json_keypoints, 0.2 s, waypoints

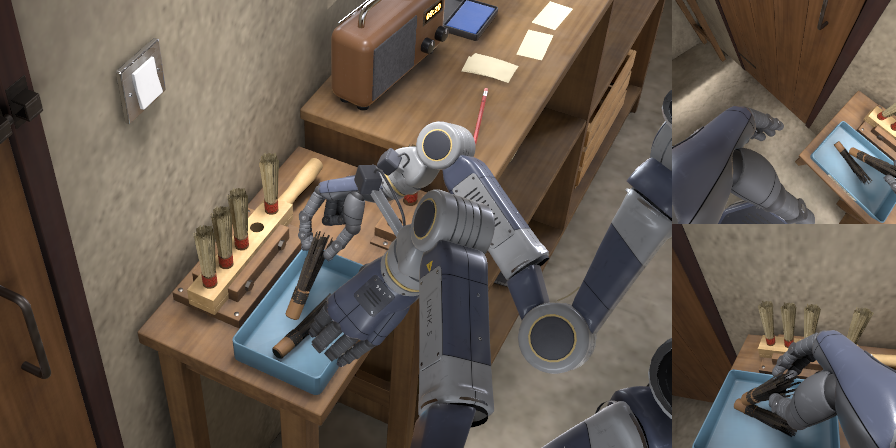R 569 -140 157, 23 57 -79, 93 -37 1, 19, tips 15 31 124, 25 64 125, 6 65 125, -10 43 56, -22 42 51. L 471 62 286, 15 -56 -81, -61 -70 37, 96, tips 15 12 123, 21 -106 124, 4 -106 125, -13 -107 122, -28 -104 102. Camera 291 884 1264, 17 -69 -71, -97 -24 0
{"right": {"points": [540.9, -208.6, 251.6, 550.8, -133.2, 156.8, 586.8, -147.4, 157.2], "thumb": [15.0, 31.0, 123.5], "index": [24.9, 64.2, 124.8], "middle": [5.9, 65.2, 124.8], "ring": [-10.0, 43.2, 55.8], "little": [-22.0, 41.8, 50.7]}, "left": {"points": [453.9, 129.9, 383.7, 435.9, 21.8, 307.9, 506.9, 102.6, 264.5], "thumb": [15.0, 12.0, 123.1], "index": [21.1, -105.7, 124.2], "middle": [4.0, -106.2, 125.3], "ring": [-12.6, -106.9, 121.6], "little": [-28.2, -104.4, 102.2]}}

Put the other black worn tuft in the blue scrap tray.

{"right": {"points": [517.0, -199.4, 234.7, 540.1, -117.1, 149.6, 562.0, -126.9, 149.5], "thumb": [17.1, 58.9, 112.5], "index": [21.9, 49.2, 119.7], "middle": [5.9, 50.9, 118.7], "ring": [-10.1, 43.5, 55.7], "little": [-21.6, 41.8, 50.7]}, "left": {"points": [453.4, 129.5, 384.0, 435.5, 21.3, 308.2, 506.5, 102.1, 264.8]}}
